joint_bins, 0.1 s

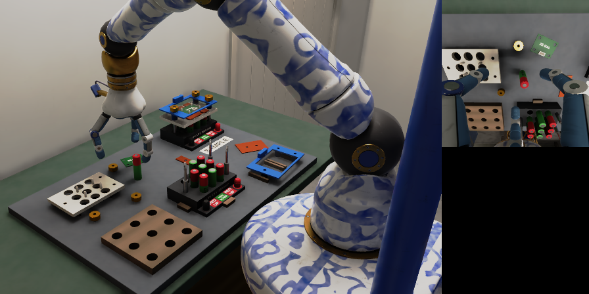R joints -27 41 -31 90 25 56 107, 570 47 106, 0 1 -100, -50 -86 -1, 96, tips 0 -58 147, 48 27 147, -47 28 147. Torso joints 516. Base. Camera -161 666 630, 53 -70 -48, -79 -61 2

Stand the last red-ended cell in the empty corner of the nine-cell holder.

129 127 128 130 128 128 126 143 128 130 128 125 127 128 130 126 128 128 128 128 128
